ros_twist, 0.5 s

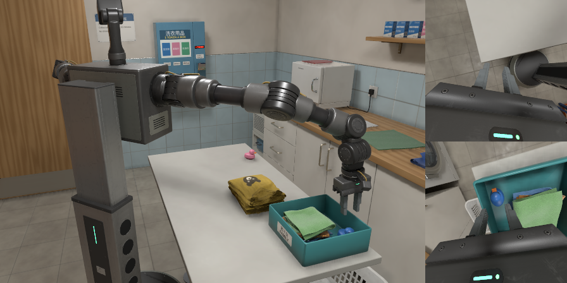R 151 -864 937, 5 -5 -100, -72 69 -7, 38. L 437 277 981, 20 -43 -88, -93 -35 -4, 30. Base. Camera -912 -930 1533, 83 45 -34, 47 -88 -2

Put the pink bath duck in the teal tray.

right_twist: {linear: {x: 0.027, y: 0.032, z: 0.036}, angular: {x: 0.00, y: 0.00, z: 0.02}}
right_gripper: {position: 0.038}
left_twist: {linear: {x: 0.000, y: 0.000, z: 0.000}, angular: {x: 0.00, y: 0.00, z: 0.00}}
left_gripper: {position: 0.030}
cmd_vel: {linear: {x: 0.000, y: 0.000}, angular: {z: 0.000}}
